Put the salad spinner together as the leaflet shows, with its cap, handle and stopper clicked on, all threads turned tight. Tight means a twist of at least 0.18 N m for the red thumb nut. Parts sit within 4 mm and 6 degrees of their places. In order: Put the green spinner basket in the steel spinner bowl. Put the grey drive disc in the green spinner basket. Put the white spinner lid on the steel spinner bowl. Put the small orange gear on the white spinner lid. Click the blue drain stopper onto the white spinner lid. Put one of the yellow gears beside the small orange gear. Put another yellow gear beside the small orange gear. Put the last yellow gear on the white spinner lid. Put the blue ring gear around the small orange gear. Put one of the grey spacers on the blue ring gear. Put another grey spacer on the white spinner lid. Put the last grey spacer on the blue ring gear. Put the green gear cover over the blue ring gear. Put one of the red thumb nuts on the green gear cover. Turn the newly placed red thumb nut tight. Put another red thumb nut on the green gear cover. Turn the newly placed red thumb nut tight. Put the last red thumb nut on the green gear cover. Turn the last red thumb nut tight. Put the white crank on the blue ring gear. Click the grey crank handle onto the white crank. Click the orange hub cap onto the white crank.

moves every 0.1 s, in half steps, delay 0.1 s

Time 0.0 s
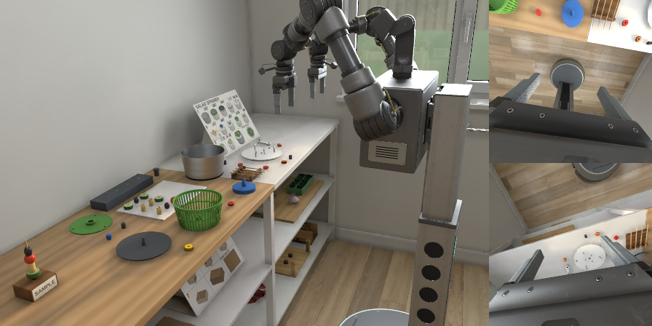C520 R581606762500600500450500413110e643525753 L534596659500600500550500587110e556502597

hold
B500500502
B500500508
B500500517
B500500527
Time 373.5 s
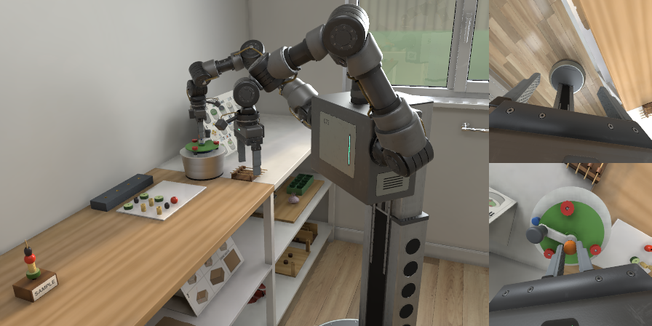C520 R446638724500600500524500403023e508551717 L498611548500600500466500594110e559516524

hold
hold
R500500500
hold
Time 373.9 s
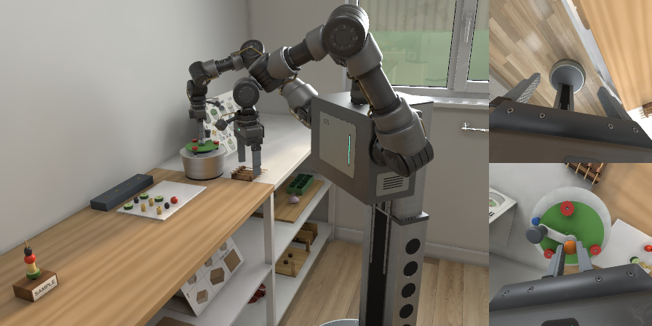C520 R446638725500600500524500403023e508551717 L498611548500600500466500594110e559516524

R498504499
R500508500
R500512500
R500512500
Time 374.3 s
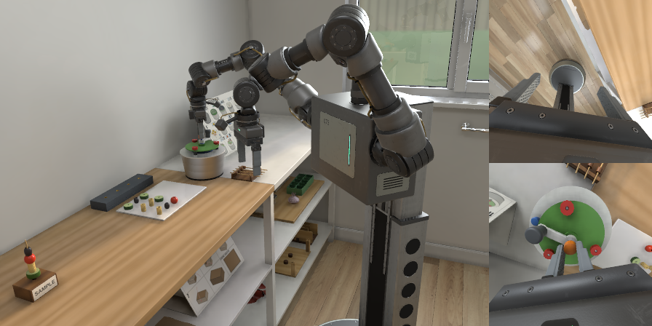C520 R446639725500600500524500403023e507552717 L498611548500600500466500594110e559516524

R500512500
R501512498
R501512498
R500512500e498500499
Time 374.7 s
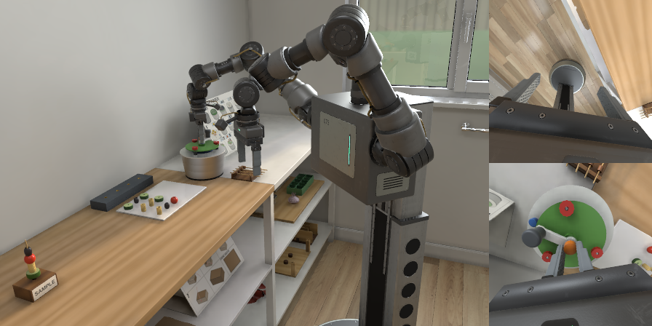C520 R446641724500600500524500403023e507553718 L499611548500600500466500594110e559516524

R500516500
R500522500
R500526500
R502530501
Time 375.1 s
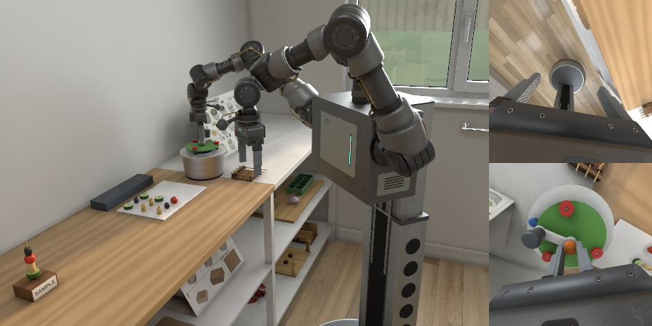C520 R446641724499600501524501403023e507553717 L499611548500600500466500594110e559516524

R499530502
hold
hold
hold
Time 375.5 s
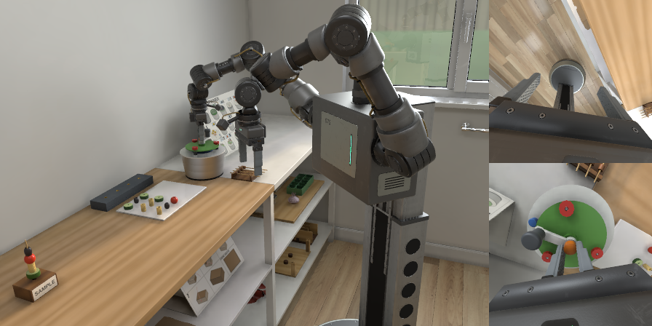C520 R446642724499600501524501403023e507553717 L499611548500600500466500594110e559516524

R499516502
R500504500499500497510
R500502500
R500500500
hold
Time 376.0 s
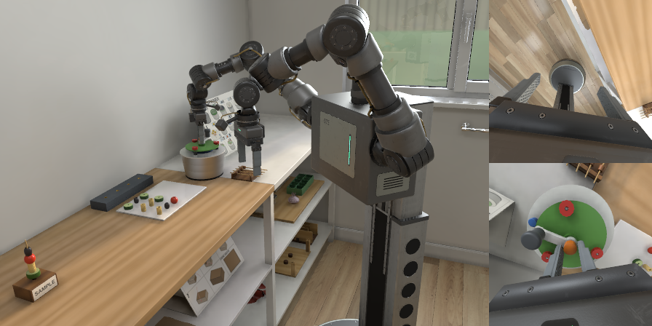C520 R446642724500600501524501403033e507553717 L498611548500600500466500594110e559516524

R503496499
hold
hold
hold
